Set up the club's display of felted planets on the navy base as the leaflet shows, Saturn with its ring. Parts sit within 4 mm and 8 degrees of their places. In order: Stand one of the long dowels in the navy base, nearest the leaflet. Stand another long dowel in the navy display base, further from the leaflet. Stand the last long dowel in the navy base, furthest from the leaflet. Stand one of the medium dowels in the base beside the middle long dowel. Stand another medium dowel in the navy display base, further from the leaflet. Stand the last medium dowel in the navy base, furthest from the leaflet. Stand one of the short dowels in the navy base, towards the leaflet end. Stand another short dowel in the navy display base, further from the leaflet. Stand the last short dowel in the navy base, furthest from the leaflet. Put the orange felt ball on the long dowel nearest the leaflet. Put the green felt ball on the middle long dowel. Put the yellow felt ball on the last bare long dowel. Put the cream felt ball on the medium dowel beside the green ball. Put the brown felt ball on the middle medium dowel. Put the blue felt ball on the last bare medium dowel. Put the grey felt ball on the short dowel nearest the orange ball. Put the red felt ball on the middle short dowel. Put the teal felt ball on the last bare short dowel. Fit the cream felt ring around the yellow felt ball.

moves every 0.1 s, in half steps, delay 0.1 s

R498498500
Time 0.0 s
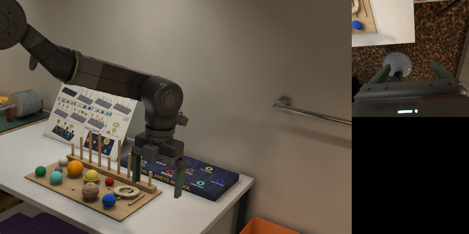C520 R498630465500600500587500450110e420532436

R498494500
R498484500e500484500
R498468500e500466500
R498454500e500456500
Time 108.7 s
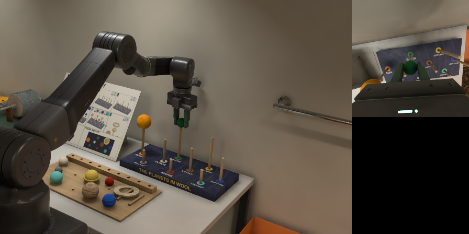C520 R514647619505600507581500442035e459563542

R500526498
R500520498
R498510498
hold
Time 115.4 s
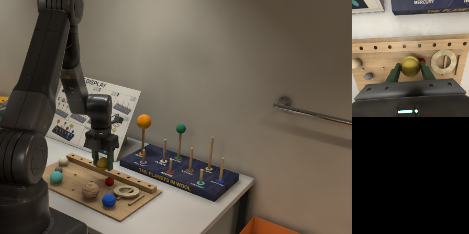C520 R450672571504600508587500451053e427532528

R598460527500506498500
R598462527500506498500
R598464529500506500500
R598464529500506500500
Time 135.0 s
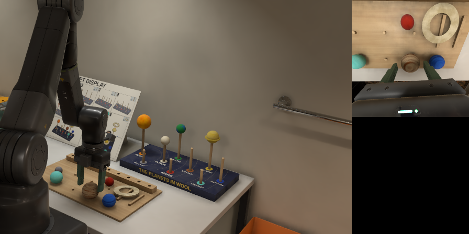C520 R442679541496600492590500456070e426531528

R500514498
hold
hold
R500498498500500500480
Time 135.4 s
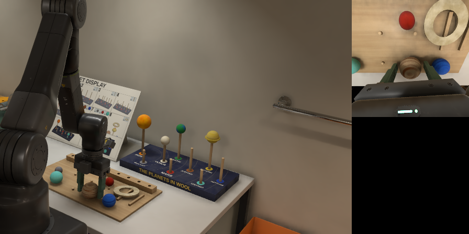C520 R442683541496600492590500456070e426535531

hold
hold
hold
hold
hold
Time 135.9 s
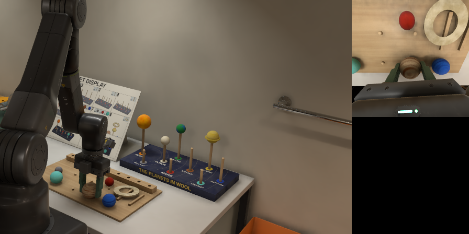C520 R442683541496600492590500456053e426535531

hold
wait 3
R500488498
R502474500
R514460506
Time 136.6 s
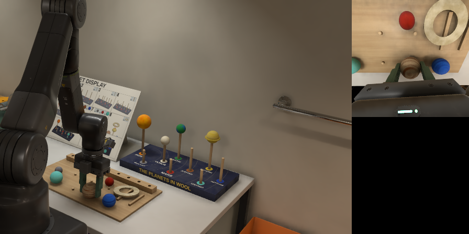C520 R442682541496600492590500456051e426533529

R530452516500502500500
R552452531500504500500
R571456543500506500500
R583462549500508500500
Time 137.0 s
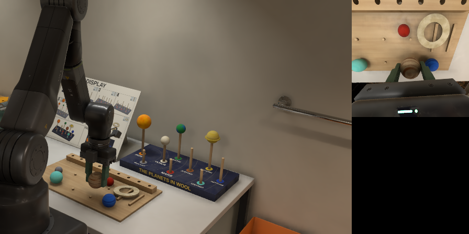C520 R448673545496600492589500455051e430528524

R587466551500512500500
R587468553500512500500
R585468553500512500500
R585468553500514500500
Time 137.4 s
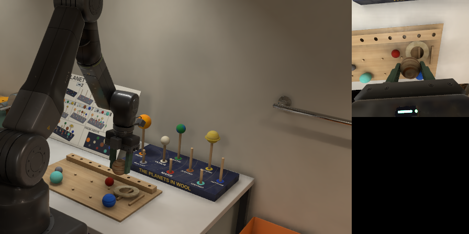C520 R466666556495600492586500449051e439529522

R587468553500514498500
R587470553500514498500
R585470551502514500500
R585468553502514500500
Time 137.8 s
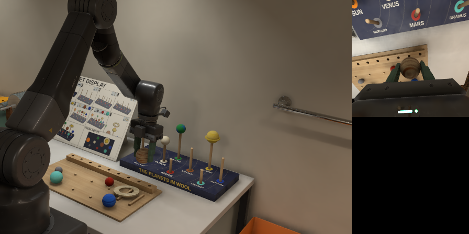C520 R485660568495600492580500440051e448533523

R585468553500514498500
R587470553500512498500
R587470553500510500500
R585474551500510500500
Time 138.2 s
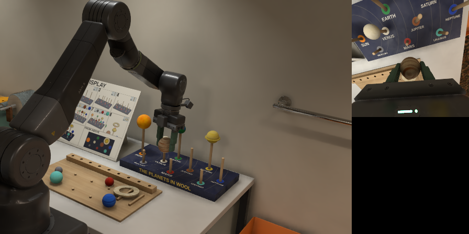C520 R503653580494600493574500432051e457540527

R579480549502508500500
R567490541
R554498533
R536510521500500498500
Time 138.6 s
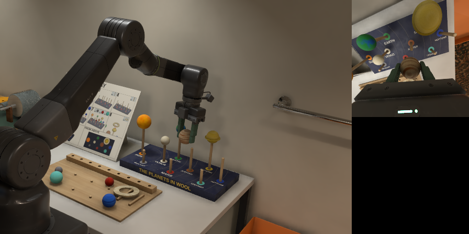C520 R520649590493600494570501429051e466552532

R520516512
R506510504
hold
hold
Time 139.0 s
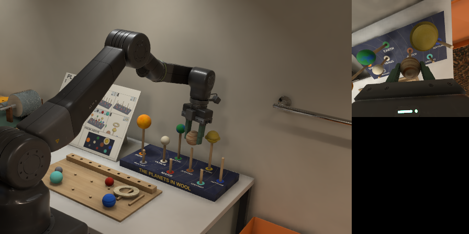C520 R525652594493600494570500429051e469559535

hold
R500508498
R498518498
R498522498
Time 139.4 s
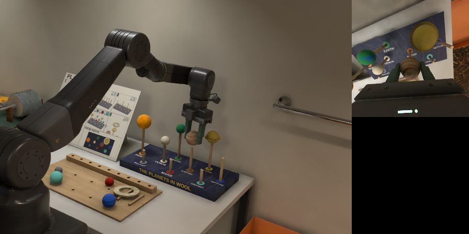C520 R525653594494600494570500429051e469560535

R498522500
R500526498
R498526498
R498518498
